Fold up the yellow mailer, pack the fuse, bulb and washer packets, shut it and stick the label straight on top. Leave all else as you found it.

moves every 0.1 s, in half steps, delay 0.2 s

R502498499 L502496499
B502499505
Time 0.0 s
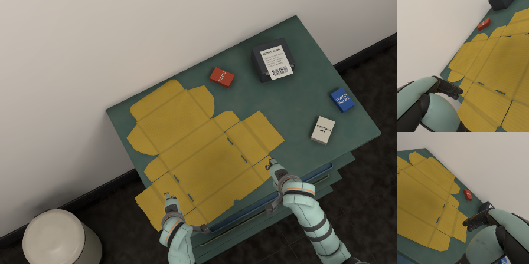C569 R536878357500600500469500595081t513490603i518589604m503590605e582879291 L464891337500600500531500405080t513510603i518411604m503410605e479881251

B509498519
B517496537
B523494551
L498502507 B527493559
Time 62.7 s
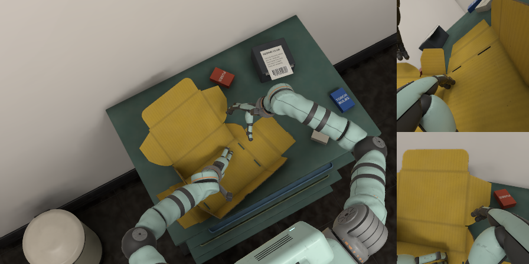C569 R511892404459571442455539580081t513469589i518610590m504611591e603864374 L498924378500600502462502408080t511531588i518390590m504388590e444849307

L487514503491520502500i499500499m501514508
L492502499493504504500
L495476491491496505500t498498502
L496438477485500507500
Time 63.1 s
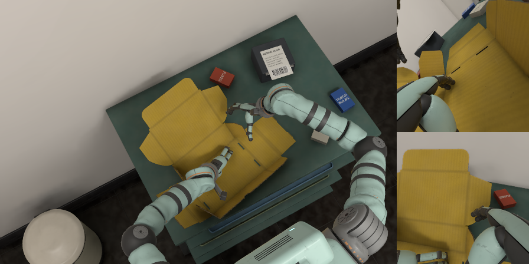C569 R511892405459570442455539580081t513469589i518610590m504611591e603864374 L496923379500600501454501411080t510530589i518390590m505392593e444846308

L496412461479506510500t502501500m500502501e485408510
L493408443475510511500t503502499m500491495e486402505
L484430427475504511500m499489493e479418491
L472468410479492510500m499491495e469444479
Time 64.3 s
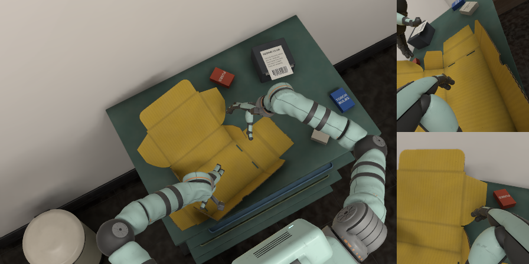C569 R511892405460570442453539579081t513469589i518610590m504611591e603865373 L489905357489597477459475412080t513531589i517390589m503389591e434820305

R501526492503472500500 L497530476488494505500
R502520493503478500500 L495532497488498505500
L487522519490500504500
R500500497500498500500 L481516530491500502500t497500500
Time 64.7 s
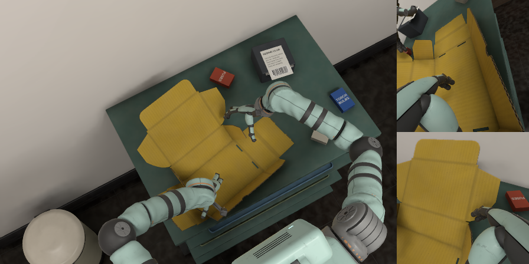C569 R512898403471571436439538569081t513469589i518610590m504611591e600867373 L489912352487594468465466413080t513532589i517390589m503389591e436823307

L484516530494500502500t497499500
R499496498 L490518528494500502500
L491518523494500502500
L495514515497500503500t502499500
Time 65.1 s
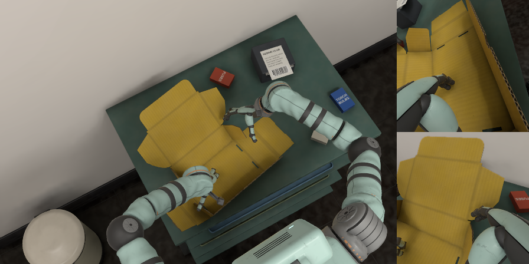C569 R512898403472571435438538569081t513469589i518610590m504611591e599867373 L485915358485591462466459416080t510531589i517390589m503389591e440827310

Lt503500500
Lt503500500m498495499
Lt503500500m498494499
Lm497493499
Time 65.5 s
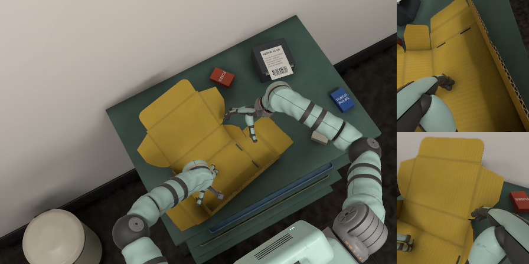C569 R512898403472571436438538569081t513469589i518610590m504611591e599867373 L485916361484591462466459416080t512531588i517390589m505393591e442829311

Lt503500500
Lm497494499
Lt503500501m498495500
hold
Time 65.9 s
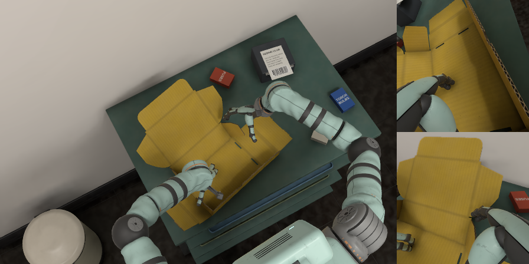C569 R512898403471571436438538569081t513469589i518610590m504611591e599867373 L485916361485591462466459415080t514531588i517390589m503389590e441829310

R501504502500496500500 L499510496t502500501
R502514506500486500500 L499514496t501500501
R504518505500484500500 L499516496m498497500
R504518499 L499516496t501499500
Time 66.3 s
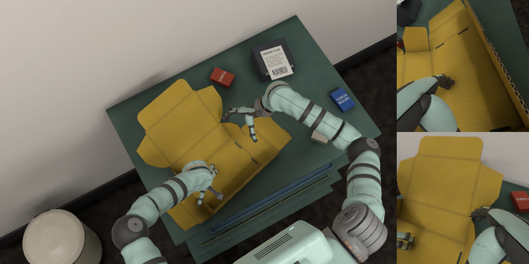C569 R512900404475571434435538566081t513469589i518610590m504611591e598867373 L485916361485592463466460415080t514531589i517390589m503389591e441829310

R506514492 L499516496t500499500
R510510484
R510506475500502500500
R507500465501510502500 Lt501500501m498495500
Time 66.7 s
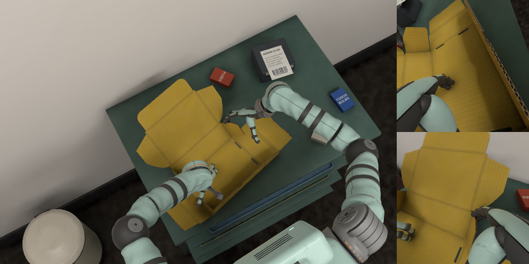C569 R514903402477571434432537564081t513469589i519610589m503611591e599869372 L485916361485592463466460415080t512531589i517390589m503390591e441829310

R503500458503518503500
R500508457502522506500
R497512460502522509500i496499501m502496503 Lt502500500m499494499
R498514462502520509500m503494504
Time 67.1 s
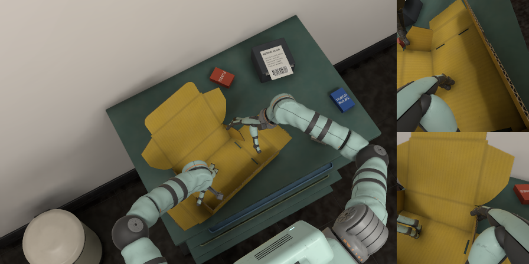C569 R515904394467572439440533573081t513469589i521611589m501615588e607872367 L485916361485592463466460415080t512531589i517390589m503390591e441829310

R500516463501518507500m504493505e523530459
R501518465500516506500i494499500m505491505 Lt502499500m499494499
R500520466500516503500i493499500m505490506
R499520469498514501500i492500499m506488507 Lt502499500m499493499
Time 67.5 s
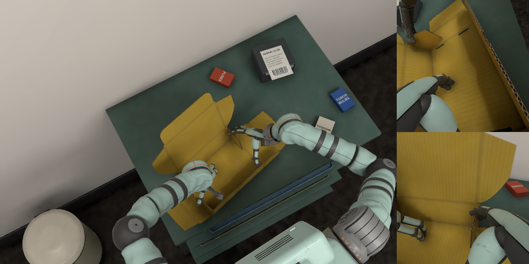C569 R515906387452572450451525584081t513469589i522609591m500616587e613877358 L485916361485592463466460415080t512531589i517390589m503390591e441829310

R499518474497510500500m506487508
Ri491501498m507487508 Lt503499501
Ri491501499m507486508
Ri490500499m508485508 Lt503499501m499493498
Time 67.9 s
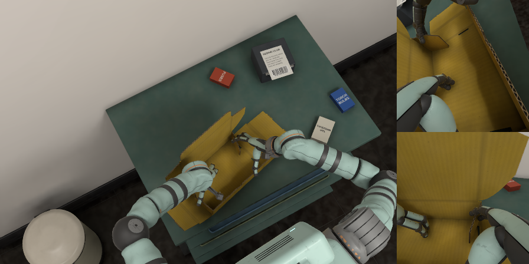C569 R515908383448573456457523587081t513469589i522610590m500615588e615881353 L485916361485592464466461415080t513531588i517390589m503390591e441829310

Ri489500499m508484508
R499508496496498501500i488500499m509483509 Lt503499501
R500512497501500504500
R502514499507502505500i487501498m509482509
R502516499507502505500m510482509 Lm498492497
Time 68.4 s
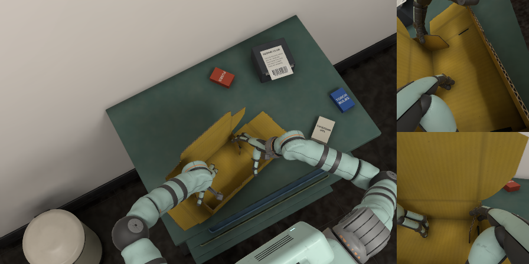C569 R515909384447573457457521588081t513469589i522609590m500614588e616882351 L485916361485592464466461415080t514531588i517390589m504390591e441829310

R500514500504500505500i486501497m510482508 Lt503499501
R498512501503498503500i485502497m510482508 Lt503499502
R496512501500498503500m511482508
Ri484503496m511482507 Lt502499501
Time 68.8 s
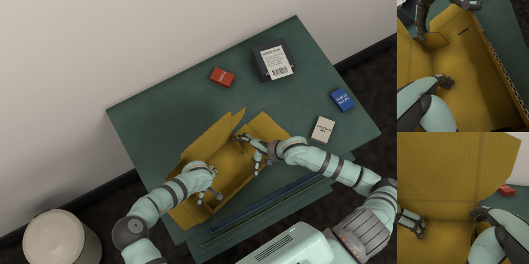C569 R516910385444575465458511590081t515468589i522608591m500612590e616884347 L485916361485592464466461415080t514531588i517390589m504389591e441829310

Rt495501500i483503495m512483506 Lt502500501
Lt502500501
Rt494501500i482503494m513483506 Lt502500501
L499514496
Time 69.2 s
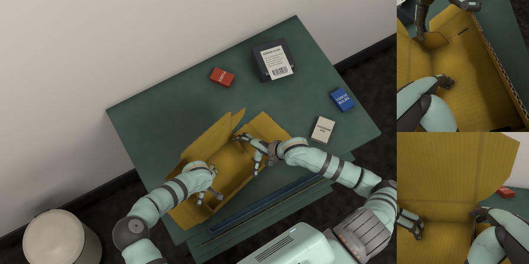C569 R516910385443575465458510590081t516468588i521608592m500611591e616884347 L485916361485592463466460415080t513531590i517390589m503389591e441829310

Ri481504493 L499508496t501500500
Rt494501501i480505493m514482506 L499502496t502500499
Ri480505492 L500496497
Rt493501501i479505492m515482506 L500492497m500496498
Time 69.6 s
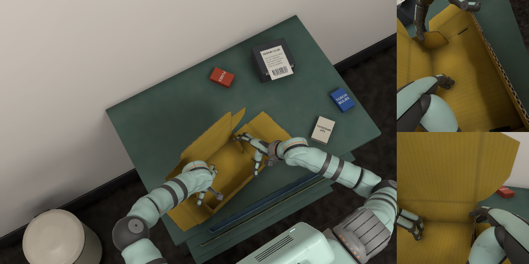C569 R516910385443575466458510590081t516468588i521608591m500611591e616884347 L485916361485591463466459415080t513531590i517390589m503387590e441829310

L500486497496500501500m500500499
Rt492501501i478505491m516482506 L500486497t499500500m501505502
Rt491501501m516481506 L500492497m501506502
Rt491501501i477505491 Lm501505502
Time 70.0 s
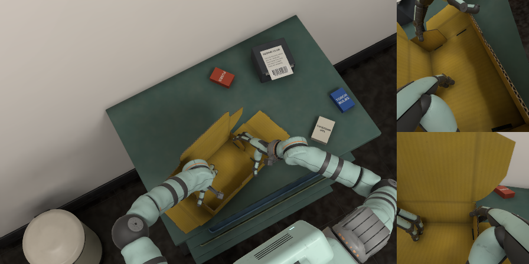C569 R515910385443575465458510590081t515468588i520609591m500611590e616884347 L485914360484590460466457416080t514531589i517390589m502383588e441827311

Rt490501500i477505490m517480506 Lt499500500
hold
Rt489502500i476504490m518480506
Rm518479506 L500498500
Ri475504489 L498498501
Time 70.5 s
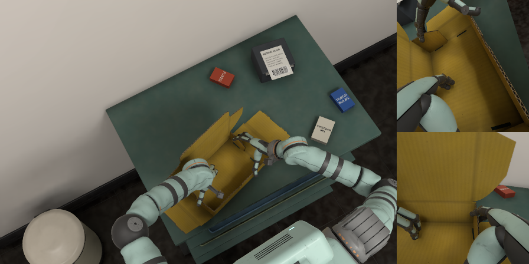C569 R515910385444575465458511590081t514468589i520609590m500612590e616884347 L485914360484590460466457416080t513531589i517390589m503389591e441827311

Rt490502500m519478506 L498500501
hold
Ri475505489
Rm520477506 L500498500
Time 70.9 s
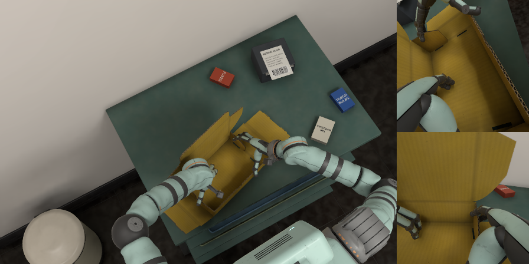C569 R515910385444575465458511590081t514469588i520609590m500612590e616884347 L485914360484590460466457416080t513531589i517390589m503389591e442827311

L500494500502500499500
Rt489502501m520476507 L499472498512496495500
R497510500500498503500i475505489 L499446496525492492500
Rm520475507 L496436495532496488500
R496512498i475506489 L490436495532504485500
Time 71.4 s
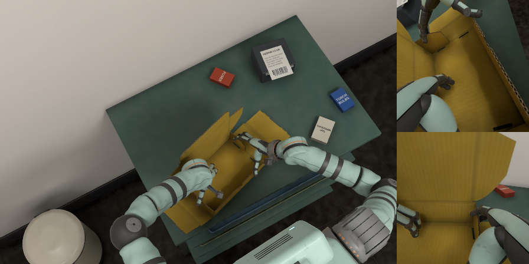C569 R515910385444575465458510590081t514469589i519609590m500612590e616884347 L485908360488594469468466412080t513531589i517390589m503389591e437822308

R496512498 L484440490531508487500
L476446481532508488500e445486439
R496512498t489502500m520474507 L457462463526512488500
L440478443521518487500
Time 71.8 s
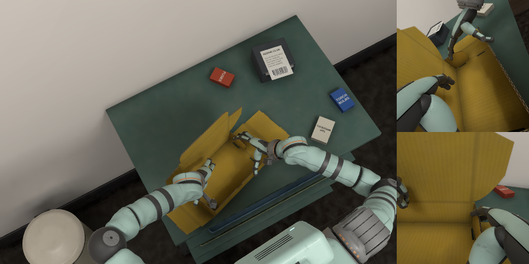C569 R515910385444575465458510590081t513469589i519610590m500612590e616884347 L482895359497600494462493408080t513531589i517390589m503389591e425817296

Ri475505488 L430488429518520490500
L427494423513520491500
Rm520474507 L433498429511518491500
Rm519473507 L439500436511516491500e490440437
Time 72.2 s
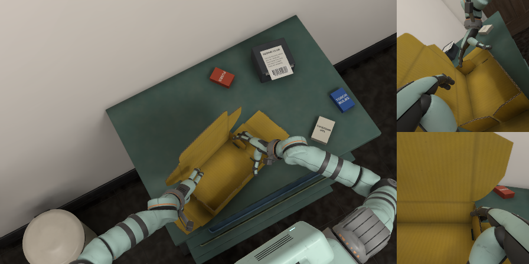C569 R515910385444575466458510590081t513469589i519610590m500612590e616884347 L468891345505600508449510415080t513531589i517390589m503389591e411816273

R499512498498498504500 L447500443509514492500
L447496451509512495500
L445494455510510496500e525430505
Ri475506487 L456496459506510498500e504474478
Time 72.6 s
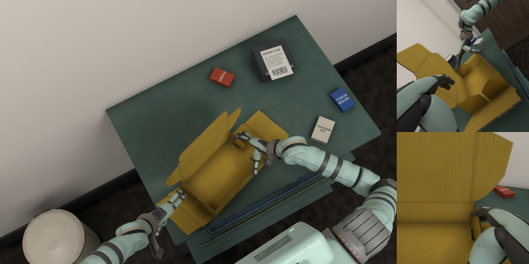C569 R515910386444575465458510590081t512469589i519610591m500612590e616884347 L457891333513598515441520421080t513531589i517390589m503389591e413798266

Rt490502501m519473507 L476500476502506499500e500490484
hold
Rm519472508
hold
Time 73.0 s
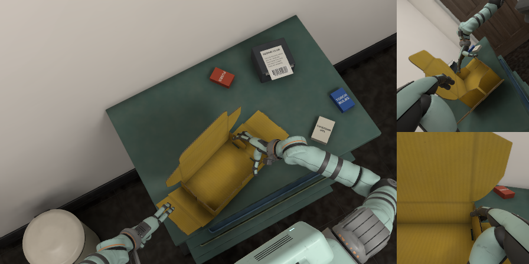C569 R515910386444575466458510590081t512469589i519609591m500611590e616884348 L450891326516597519438525426080t513531589i517390589m503389591e413795263

Ri475507486
Rt490502500
hold
L501498502
Rm519471508
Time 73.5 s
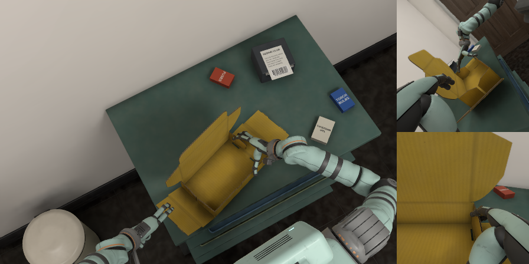C569 R515910386444575466458510590081t513469589i519609591m500611590e616884348 L450891327516597519438524426080t513531589i517390589m503389591e414795263

Ri475508485
Rt490502500 L501498502
hold
Ri475509485 Lt500499501i500502502m500504502
Rt491502500i475509484 Lt500494506i498507507m500526507
Lt502488510i496514511m500558497
Lt501483512i496517512m501565478
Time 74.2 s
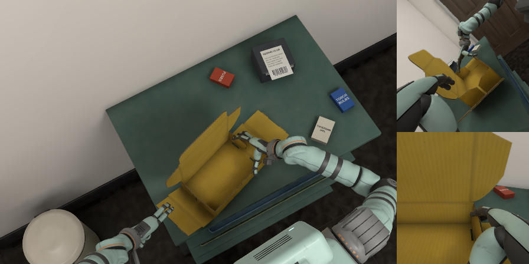C569 R515910386444575466458510590081t513469588i519609591m500611590e616884347 L450891327516597519438524426080t513530591i517392592m503396594e414795263

Rt492502501 Lt501485509i497515509m502547465
Lt501490505
Rt493502501i475509483m518470507 Lt499495502m501506487
Ri475510483
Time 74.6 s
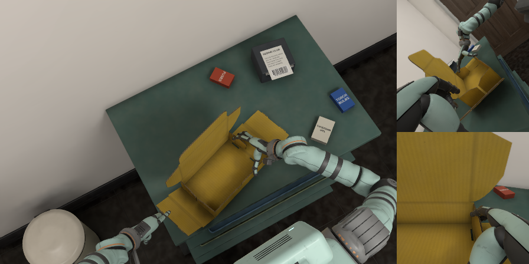C569 R515910386444575466458510590081t513469588i519609591m500611590e616884347 L450891327516597519438524426064t514513603i513409603m505462566e414795263

Rt494502502m518470508 Lt498496501i504502501m500506498
Lt499487502i505501501m499502492
Rt494502502m518469508 Lt498478502m499502491
Lt499468501
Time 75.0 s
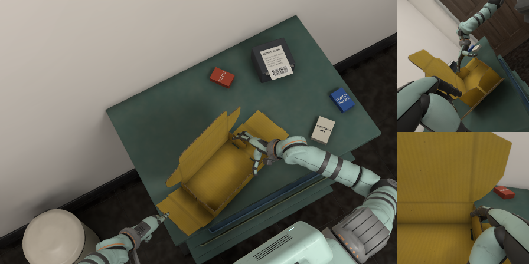C569 R515910386444575466458510590081t514469589i519609590m500611590e616884347 L450891327516597519438524426054t513507604i516414605m505467561e414795263

Lt500472499
Rt493502501i475510482
hold
hold
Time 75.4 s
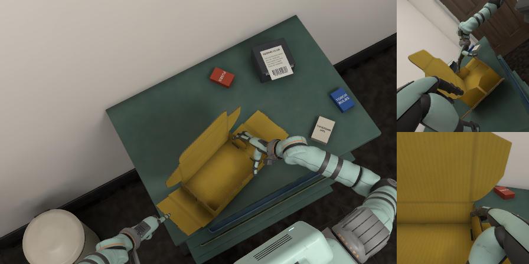C569 R515910386444575466458509590081t515469589i519609590m500611590e616884347 L450891327516597519438524426021t512474605i518413605m504466554e414795263

Ri475511482m518468508
hold
hold
Ri475511481 L496524490503498497500e480542477
L491552481508496493500e465582456
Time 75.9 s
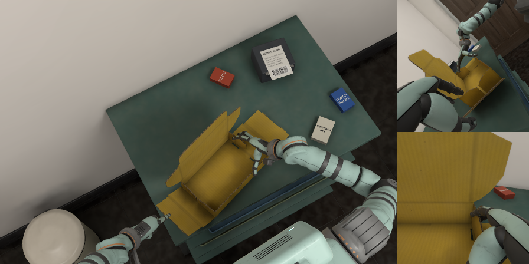C569 R515910386444575466458509590081t515469589i519609590m500611590e616884347 L450891327516597519438525426019t512472604i518413605m504466554e414795263

Re498504494 L487562476509496492500e469588455
Rm518467508 L492562478510496494500e480580467
Rt493501501 L498556489513496491500e486574478
L507546505516498488500
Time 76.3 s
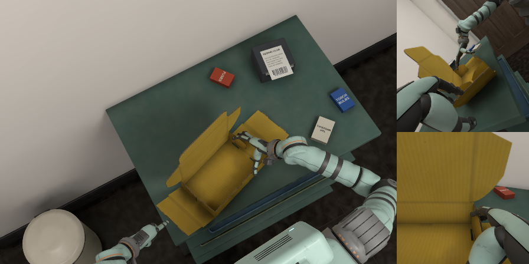C569 R515910386444575466458509590081t515469589i519609590m500611590e616884347 L448904322520595525441532426019t512472604i518413605m504466554e407812255

Ri475512480 L524516524
Rt493502500 L538484541503500497500
Rt493502500 L545470548
Rt492502500 L548466549
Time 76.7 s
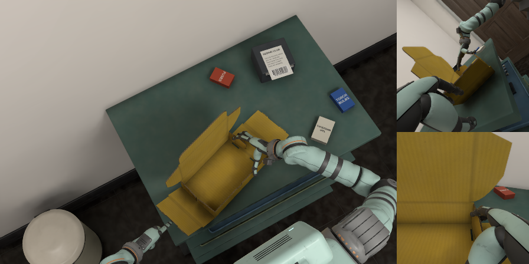C569 R515910386444575466458509590081t515469589i519609590m500611590e616884347 L452908327525591532444540428019t512472604i518413605m504466554e407822256

Rt493502501 L548462549502500499500
Rt494502501 L550460554503500497500
L558466561506500495500
Ri475512479 L561478564509500495500i500498499
